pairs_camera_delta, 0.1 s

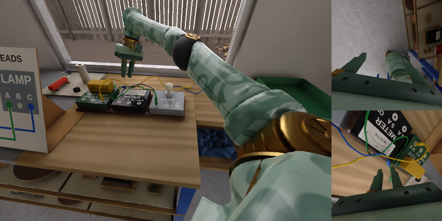R -181 -165 595, -28 83 48, -68 18 -72, 23. L -441 222 19, 5 78 63, 62 -52 59, 110. Base. Head -52 41. Camera 365, 0 -76 -65

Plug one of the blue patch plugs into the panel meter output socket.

R: position x=-2 y=+2 z=+2 rotation rx=-0.6 ry=+0.6 rz=+1.2 | L: position x=+0 y=+0 z=+0 | base forward=+0 left=+0 turn_left=+0.0
